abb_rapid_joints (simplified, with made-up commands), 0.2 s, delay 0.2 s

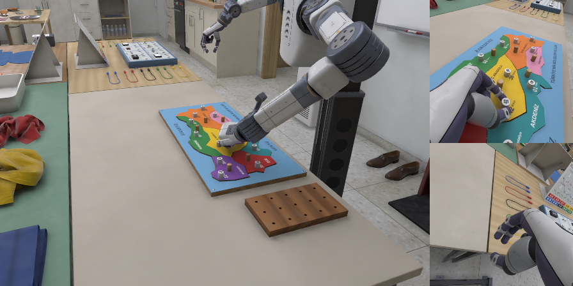R joints 69 108 -84 122 -106 40 -157, 399 -479 169, 0 0 -100, 100 0 0, 23, tips 15 28 124, 24 66 125, 6 66 125, -10 40 66, -21 40 59. L joints 52 87 -103 114 162 -26 -63, 309 260 32, -32 -62 -72, -88 47 -1, 4, tips 15 -33 124, 16 -59 126, 7 -45 63, -10 -43 56, -22 -42 51. Torso joints 699. Base. Camera 406 1294 549, -2 -89 -46, -100 1 1
T_ROB_R: MoveAbsJ [68.8,107.8,-83.6,122.2,-106.1,39.7,-157.1], v10, fine, tool0;
T_ROB_R: g_MoveTo 22.8;
T_ROB_R: Set_thumb [15.1,28.0,123.9];
T_ROB_R: Set_index [24.3,65.8,124.8];
T_ROB_R: Set_middle [6.4,65.7,124.9];
T_ROB_R: Set_ring [-10.2,40.1,66.1];
T_ROB_R: Set_little [-21.3,39.6,59.0];
T_ROB_L: MoveAbsJ [52.1,87.1,-102.6,113.7,161.8,-26.2,-62.8], v10, fine, tool0;
T_ROB_L: g_MoveTo 3.6;
T_ROB_L: Set_thumb [15.0,-33.5,124.0];
T_ROB_L: Set_index [16.0,-59.1,125.5];
T_ROB_L: Set_middle [6.8,-45.1,62.5];
T_ROB_L: Set_ring [-10.4,-43.3,55.6];
T_ROB_L: Set_little [-22.0,-42.0,50.8];
Set_torso [699.1];
Set_base [0.0,0.0,0.0];

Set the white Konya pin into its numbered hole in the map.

T_ROB_R: g_MoveTo 23.0;
T_ROB_R: Set_thumb [15.2,27.5,124.0];
T_ROB_R: Set_index [24.4,65.9,124.8];
T_ROB_R: Set_middle [6.3,66.5,124.9];
T_ROB_R: Set_ring [-10.3,40.0,66.1];
T_ROB_R: Set_little [-21.0,39.6,59.1];
T_ROB_L: MoveAbsJ [51.8,86.8,-102.6,113.3,162.4,-26.1,-63.7], v10, fine, tool0;
T_ROB_L: g_MoveTo 2.1;
T_ROB_L: Set_thumb [15.0,-32.4,124.0];
T_ROB_L: Set_index [15.9,-60.2,125.5];
T_ROB_L: Set_middle [6.8,-45.1,62.4];
T_ROB_L: Set_ring [-10.6,-43.7,55.4];
T_ROB_L: Set_little [-21.4,-41.3,51.0];
Set_base [-0.1,0.1,0.0];
